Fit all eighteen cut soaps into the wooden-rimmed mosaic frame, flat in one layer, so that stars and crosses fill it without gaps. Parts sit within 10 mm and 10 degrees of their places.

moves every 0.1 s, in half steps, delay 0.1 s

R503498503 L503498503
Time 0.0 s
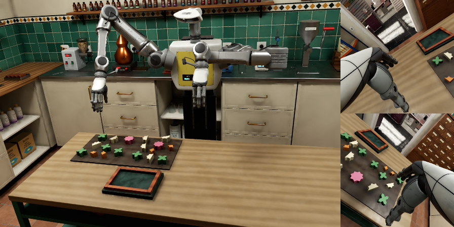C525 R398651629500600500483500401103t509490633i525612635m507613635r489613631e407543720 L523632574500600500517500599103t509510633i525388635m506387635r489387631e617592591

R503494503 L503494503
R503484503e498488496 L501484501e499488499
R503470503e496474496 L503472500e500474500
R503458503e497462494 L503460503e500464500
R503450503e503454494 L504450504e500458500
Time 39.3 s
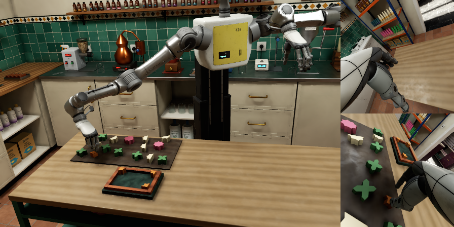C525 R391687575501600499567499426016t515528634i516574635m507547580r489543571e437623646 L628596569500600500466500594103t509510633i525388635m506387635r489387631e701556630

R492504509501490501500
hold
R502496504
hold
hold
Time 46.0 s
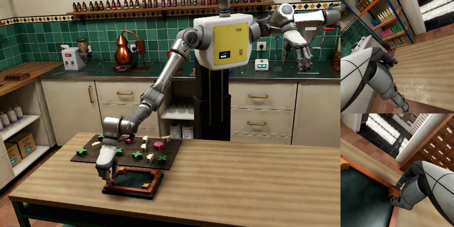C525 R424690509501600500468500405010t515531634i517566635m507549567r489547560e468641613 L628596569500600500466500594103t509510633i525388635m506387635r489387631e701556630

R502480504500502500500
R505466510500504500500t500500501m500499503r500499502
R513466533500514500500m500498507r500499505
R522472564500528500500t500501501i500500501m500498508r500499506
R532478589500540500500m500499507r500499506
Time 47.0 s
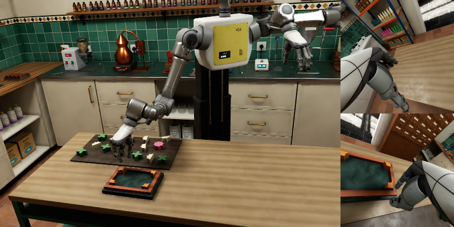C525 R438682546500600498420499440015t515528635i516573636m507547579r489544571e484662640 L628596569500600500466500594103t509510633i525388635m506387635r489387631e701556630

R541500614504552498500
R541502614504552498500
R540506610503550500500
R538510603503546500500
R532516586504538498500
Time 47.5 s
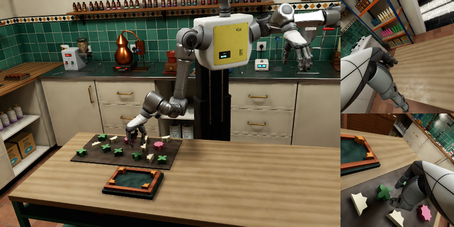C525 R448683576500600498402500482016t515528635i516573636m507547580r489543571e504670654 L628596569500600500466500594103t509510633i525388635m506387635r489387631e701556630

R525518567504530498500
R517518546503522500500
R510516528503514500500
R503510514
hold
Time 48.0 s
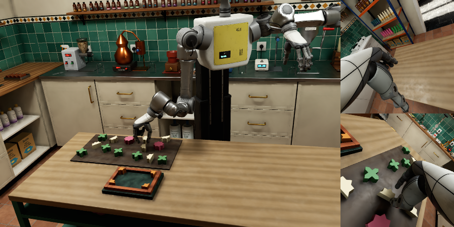C525 R452687587500600499400500500016t515528635i516573636m507547580r489543571e512671660 L628596569500600500466500594103t509510633i525388635m506387635r489387631e701556630

hold
hold
R500506503
R500516503
R500524503
R500524503e500500508
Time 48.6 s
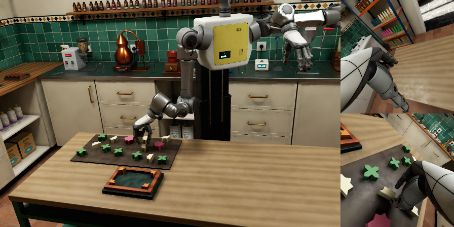C525 R452690587500600500400500500016t515528635i516573636m507547580r489543571e513671661 L628596569500600500466500594103t509510633i525388635m506387635r489387631e701556630

R500516503e497500506
hold
hold
hold
Rt501505500i500495500
Rt501506500i500494500
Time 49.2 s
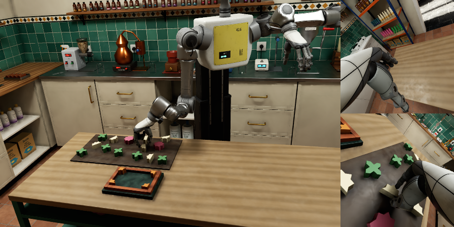C525 R452693587500600500400500500015t515529635i516572636m507547580r489543571e513671662 L628596569500600500466500594103t509510633i525388635m506387635r489387631e701556630

Rt501506500i500493500
Rt501505500i501493500
Rt501505500i501493500
Rt500505498i501494498
Rt501511496i502488495m500500497r500500498
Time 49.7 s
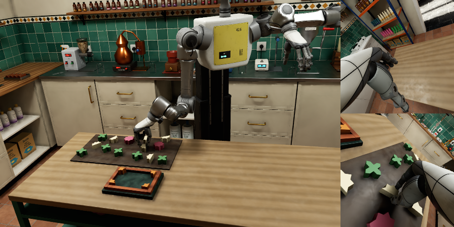C525 R452693587500600500400500500006t516534635i517565637m507547580r489543571e513671662 L628596569500600500466500594103t509510633i525388635m506387635r489387631e701556630

Rt502518494i503482493r500500497
R500488503t502519494m500500496r500500497
R500470503t502519494m500500497r500500497
R504456487500502500500t502518494m500500497r500500497
R508450461500506500500t502518494i503483493m500500497r500500497
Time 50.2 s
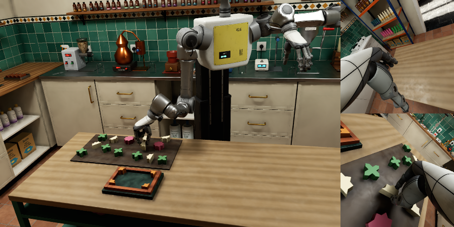C525 R452687586500600500400500501005t516535634i517565636m507548575r489543567e512671659 L628596569500600500466500594103t509510633i525388635m506387635r489387631e701556630

R514456429500510500500t502518494m500500497r500500497
R519470397500512500500t502518494m500500497r500501497e493484384
R522482379500514500500t502518494m500500497r500501497e495474376
R522488373500516500500t502517495m500500497r500501497e504464375
R523492375500514500500t502517495m500500497r500501498e509456378
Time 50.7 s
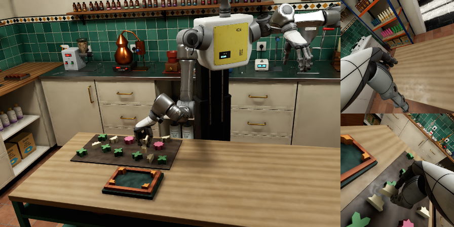C525 R457681557500600500401500513005t516535634i518565635m507548570r489544562e511666629 L628596569500600500466500594103t509510633i525388635m506387635r489387631e701556630

R525496376500514500500t502517495m500501497e512450383
R523498377497514500500t502518494r500502499e526442383
R522498382497514500500e532432385
R523502396497512500500
R518504416499510501500
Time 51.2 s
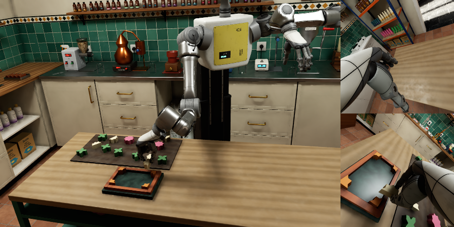C525 R463681524501600501404501527005t516535634i518565635m507549567r489547560e516649598 L628596569500600500466500594103t509510633i525388635m506387635r489387631e701556630

R512506440499508501500
R508506459496504502500
R503504479
R503500494497500500500
hold
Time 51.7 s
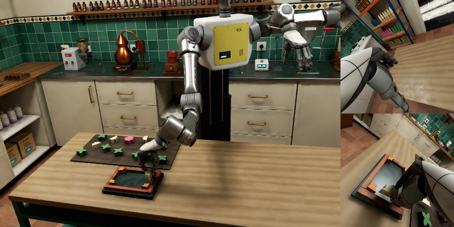C525 R465683513500600500405500531005t516535634i518565635m507549567r489547560e516641589 L628596569500600500466500594103t509510633i525388635m506387635r489387631e701556630

hold
hold
R502502504499504499500
R502508504499508499500
R503510503
R503512503
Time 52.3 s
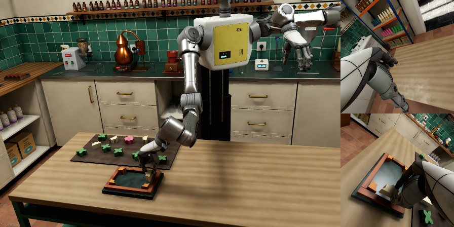C525 R465685513501600500406501534005t516535634i518565635m507549567r489547560e516640589 L628596569500600500466500594103t509510633i525388635m506387635r489387631e701556630

R502512504
R502512504
R503512503
R503510503
R503508503
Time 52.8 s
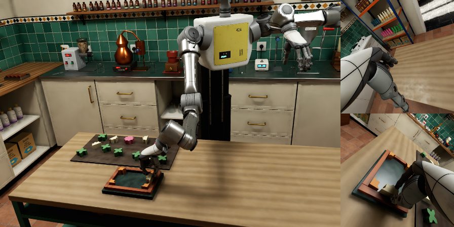C525 R465689513501600500406501534005t516535634i518565635m507549567r489547560e516641589 L628596569500600500466500594103t509510633i525388635m506387635r489387631e701556630

R503508503
R503504503
hold
hold
Rt502509498i500491498
Rt500499500i500499500
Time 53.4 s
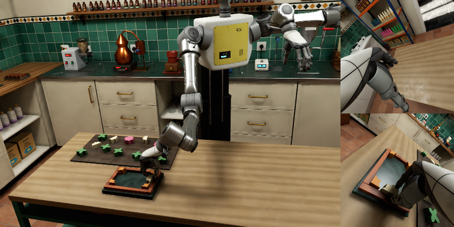C525 R466690513501600499406501534005t516535634i518565635m507549567r489547560e516641589 L628596569500600500466500594103t509510633i525388635m506387635r489387631e701556630

Ri500501500
R500500503
Rt500498500
Ri500500499
Rt499494500i500504499m500500501
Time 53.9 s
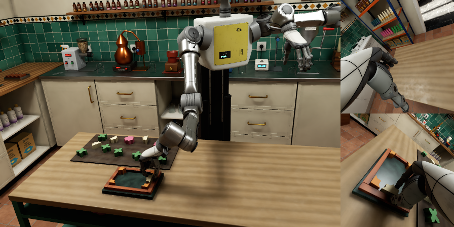C525 R466690513501600499406501534007t516535634i518568636m507549567r489547560e516641589 L628596569500600500466500594103t509510633i525388635m506387635r489387631e701556630

R501496501t498491500i499506499m500499506r500498505
R502482504t498490501i499506500r500497507
R498466511501502501500i499502500m499500506r500498508
R484462535501506501500t500500501m499500506r500499506
R468468561500508500500m500499505
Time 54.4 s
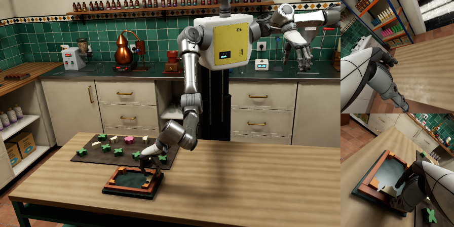C525 R465686515500600500406500535019t514525634i517574635m507548574r489544568e516642591 L628596569500600500466500594103t509510633i525388635m506387635r489387631e701556630

R454478588500510500500t501503500m500499504r500500502
R445486604500514500500m500500502r500500501e492542550
R442492610500516500500m500500502r500500501e513532539
R441496611501516501500e511528538
R442498613504516501500
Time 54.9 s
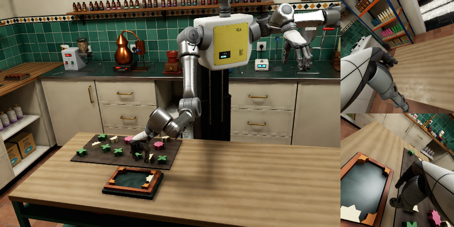C525 R451682540501600498411502546016t515528634i517574635m507547579r489544571e516654604 L628596569500600500466500594103t509510633i525388635m506387635r489387631e701556630

R441500614503516500500
R439498613501516501500
R439498613501516501500
R441498614503516500500
R442498613503516500500
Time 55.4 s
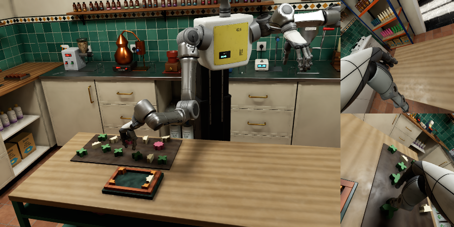C525 R435682571501600499419501558016t515528634i517574635m507547580r489544571e510661618 L628596569500600500466500594103t509510633i525388635m506387635r489387631e701556630

R441500611501516501500
R441502611501516501500
R445504607501514501500e465514550
R449506600501514501500e468512549
R458512584501512501500e475508539
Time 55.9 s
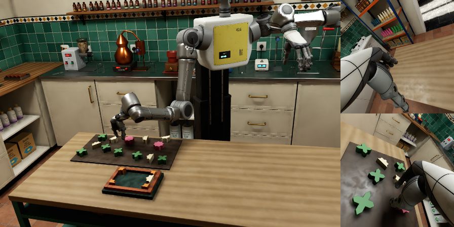C525 R419683600500600499428501569016t515528634i517574635m507547580r489544571e501665632 L628596569500600500466500594103t509510633i525388635m506387635r489387631e701556630

R467516565500508500500
R479516546500506500500
R488512527501504501500
R495508514
hold
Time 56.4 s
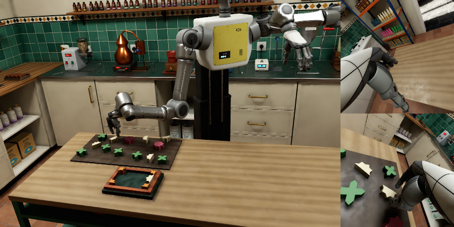C525 R412687613500600500432500574016t515528634i517574635m507547580r489544571e499667637 L628596569500600500466500594103t509510633i525388635m506387635r489387631e701556630

hold
hold
R501506501
R501516501
R500522503
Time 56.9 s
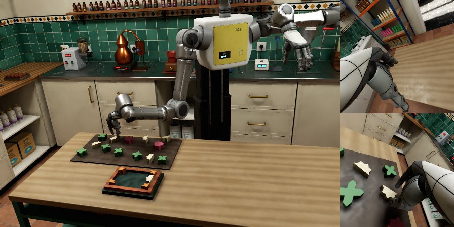C525 R411690613500600500432500574016t515528634i517574635m507547580r489544571e499667638 L628596569500600500466500594103t509510633i525388635m506387635r489387631e701556630

R502522504
R503514503
R501504501
hold
hold
Rt500502500
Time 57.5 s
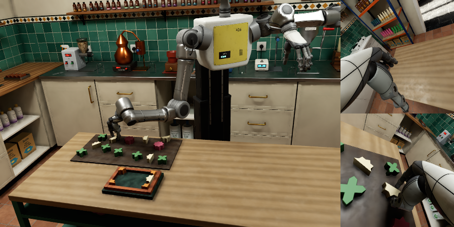C525 R411693613500600500432500574015t515528634i517574635m507547580r489544571e500667639 L628596569500600500466500594103t509510633i525388635m506387635r489387631e701556630

Rt501505500i500497500
hold
Rt501505500i500497500
Rt501504500i500497500
Rt501504500i500497500
Rt501504500i500497500
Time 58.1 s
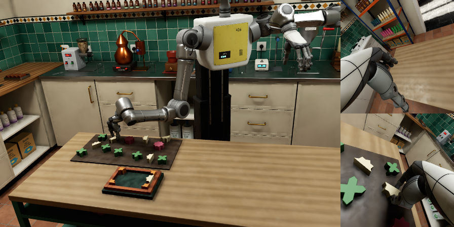C525 R411693613500600500432500574007t516535634i517570635m507547580r489544571e500667639 L628596569500600500466500594103t509510633i525388635m506387635r489387631e701556630

Rt500502500i500496500
Rt500504499i500497499
Rt501510497i501490497m500500497r500500497
Rt501517494i502484495
Rt501517494i502484495m500500496r500500497
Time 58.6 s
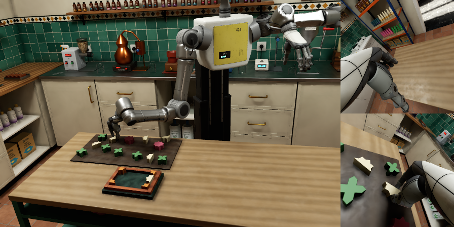C525 R411693613500600500432500574004t516537634i517568635m507547578r489544569e500667639 L628596569500600500466500594103t509510633i525388635m506387635r489387631e701556630

R500494503t502517494i503483495m500500497r500500497
R502478504t501516494m500500497r500500497
R503460497t501516494i503483494m500500497r500500497
R506452473500496500500t501516494m500500497r500501497
R511452444500490500500t501516495m500500497r500501497e507482436
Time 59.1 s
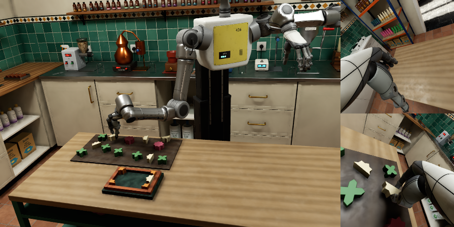C525 R412686611500600500431500573003t516538634i517567635m507547573r489544565e499666636 L628596569500600500466500594103t509510633i525388635m506387635r489387631e701556630

R519462409500484500500t501517494m500500497r500501497e527472406
R525476382500480500500t501517494m500500497r500501497e526470410
R528488373500480500500t501517494m500501497e516472430
R526494372500478500500t501517494r500501499
R526496374497478500500t501517494m500501498
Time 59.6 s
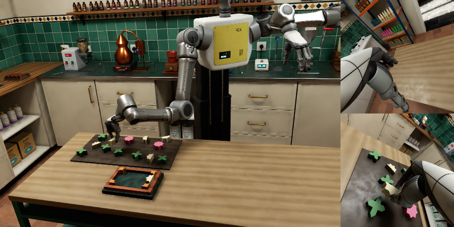C525 R418681579501600501419500559004t516537634i517567635m507548569r489546561e504659614 L628596569500600500466500594103t509510633i525388635m506387635r489387631e701556630

R528496373497478500500t501517494
R527496370497478500500t501517494
R527498370497478500500t501517494
R526500377497480500500t501517494
R524500386497480500500t501517494
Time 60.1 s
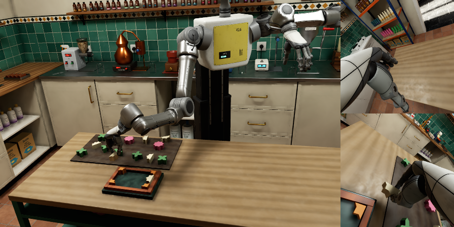C525 R425681544501600501409500542004t516537634i517567635m507548567r489546561e504647598 L628596569500600500466500594103t509510633i525388635m506387635r489387631e701556630

R520504404497482500500t501517494
R517506426496486502500t501517494
R513506447496490502500t501517494
R509506467497494500500t501517494
R504502487t501517494
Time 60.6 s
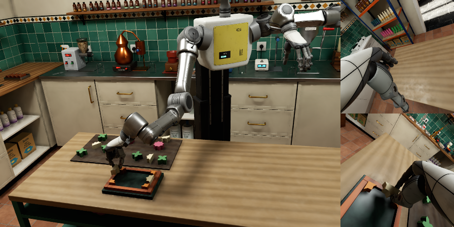C525 R429683524500600501405500531004t516537634i517567635m507548567r489546561e502638589 L628596569500600500466500594103t509510633i525388635m506387635r489387631e701556630

R503500500t501517494
Rt501517494
Rt501517494
Rt501517494
R503502503t501517494
R504506504t501517494
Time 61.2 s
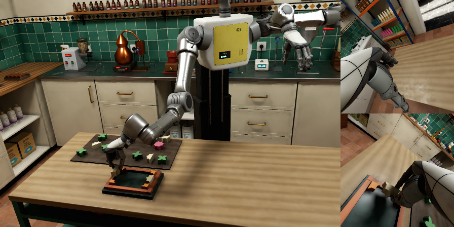C525 R429683523500600500405500531004t516537634i517567635m507548567r489546561e503638589 L628596569500600500466500594103t509510633i525388635m506387635r489387631e701556630

R504510504500502500500t501517494
R503512503t501517494
R501512501t501517494
R502512504t501517494
R500510506t500517494
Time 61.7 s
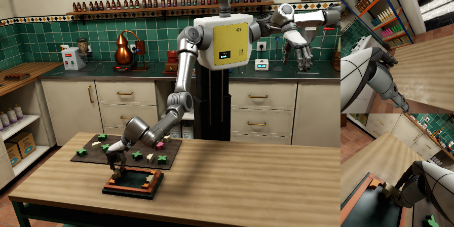C525 R430687523500600500405500532004t516537634i517567635m507548567r489546561e502638589 L628596569500600500466500594103t509510633i525388635m506387635r489387631e701556630

R500510503t500517494
R500508503t500517494
R500506503t500517494
Rt500517494
Rt500517495
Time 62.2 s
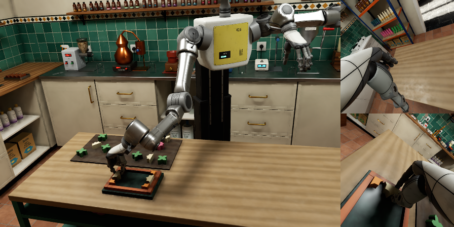C525 R429690524500600500405500532004t516537634i517567635m507548567r489546561e502639589 L628596569500600500466500594103t509510633i525388635m506387635r489387631e701556630

Rt500517495
Rt500517495
Rt500513496i502488496
Rt500505499i501496499
Rt500500499i500501500
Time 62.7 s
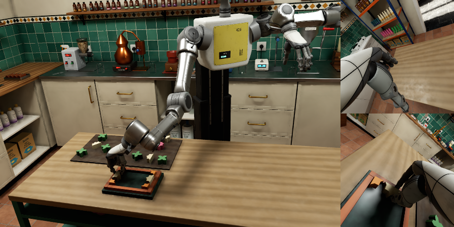C525 R429690524500600500405500532004t516537634i517567635m507548567r489546561e502639589 L628596569500600500466500594103t509510633i525388635m506387635r489387631e701556630

Rt500499500
Ri500501500
Rt500500499i500502500
Rt500498499i500504500
Rt499494499i499507500m500499504r500499503
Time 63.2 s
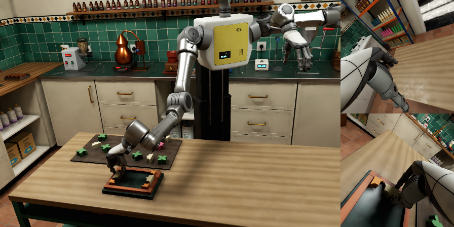C525 R429690523500600500405500532008t516534634i517568635m507548567r489546561e502639589 L628596569500600500466500594103t509510633i525388635m506387635r489387631e701556630

R500496503t499493500i499509501m500499506r500499506
R500482506t499496500i499509501m499500508r500497507
R500468508500496500500i500507501m499500507r500499506
R500466527500482500500i500499500m500500506r500499505
R498470550499468499500i500495500m500500502
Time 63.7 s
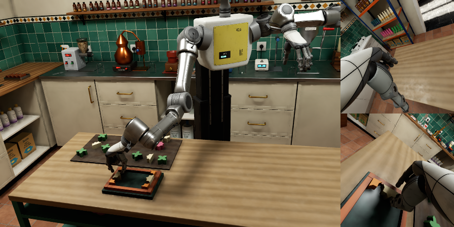C525 R429686525500600500404500529019t515528634i516579635m506547576r489544569e503642592 L628596569500600500466500594103t509510633i525388635m506387635r489387631e701556630

R494476571500454500500i500494500m500500502
R492484582500444500500m500500502
R491492587500442500500
R491496587500442500500e491556598
R492500588500442500500
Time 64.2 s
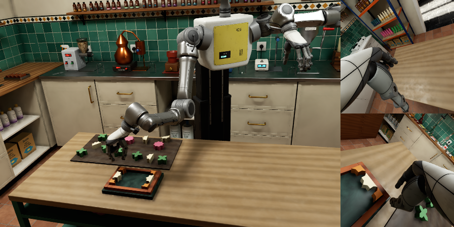C525 R427682545500600500402500481016t515528634i516574636m507547580r489543571e505660616 L628596569500600500466500594103t509510633i525388635m506387635r489387631e701556630

R491502587500442500500
R492504582499444499500
R493508578500448497500
R494514565500456497500
R495516553499466499500
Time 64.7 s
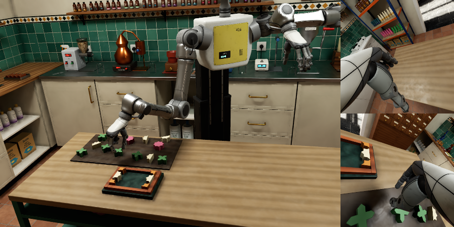C525 R425684567500600500425500434015t515528634i516573636m507547580r489543571e498667642 L628596569500600500466500594103t509510633i525388635m506387635r489387631e701556630

R497516538499476499500
R498514526500484497500
R499508513
R500502506500498500500
hold
